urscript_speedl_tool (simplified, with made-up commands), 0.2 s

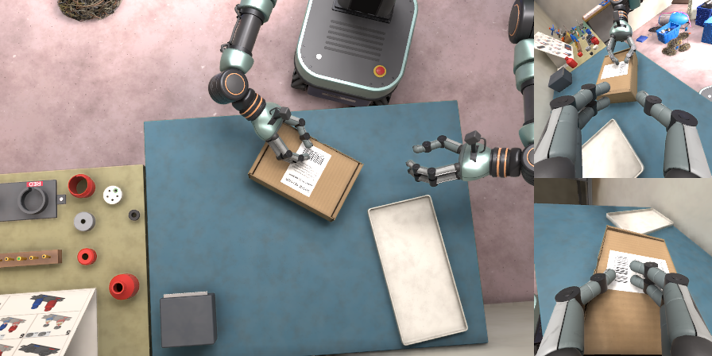R 85 1212 253, 73 47 -50, -41 -29 -87, 19, tips 0 -19 144, 12 17 146, -12 18 146. L 320 1109 212, -87 47 14, 37 44 82, 36, tips 0 27 145, 12 -26 147, -12 -26 147. Base. Camera 2161, 0 99 15, 100 0 0

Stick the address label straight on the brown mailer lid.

right: speedl(in_tool([0.048, 0.023, -0.028, 0.00, 0.00, 0.00]), a=5)
right: rq_move(255)
right: set_thumb([0.000, 0.034, -0.012])
right: set_index([0.000, -0.030, -0.010])
right: set_middle([0.000, -0.025, -0.010])
left: speedl(in_tool([-0.004, -0.002, 0.001, 0.00, 0.00, 0.00]), a=5)
left: rq_move(182)
left: set_thumb([0.000, 0.000, 0.000])
left: set_index([0.000, 0.000, 0.000])
left: set_middle([0.000, 0.000, 0.000])
set_base([0.000, 0.000, 0.00])
